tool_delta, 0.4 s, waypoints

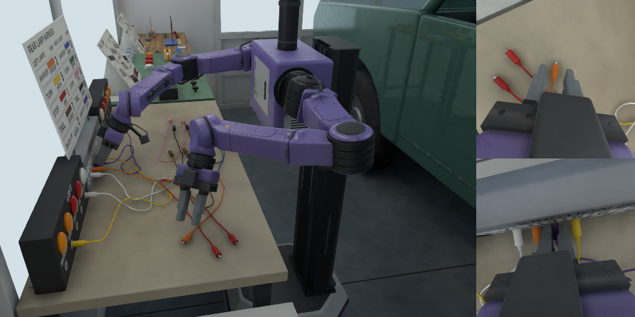R -430 577 1100, -53 84 -10, -19 0 98, 12. L -119 564 776, -21 86 -46, -91 0 41, 30. Base. Camera 626, 0 46 89, 100 0 0

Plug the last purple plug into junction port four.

R509501506500503501488 L501502503500500500500 B500500500
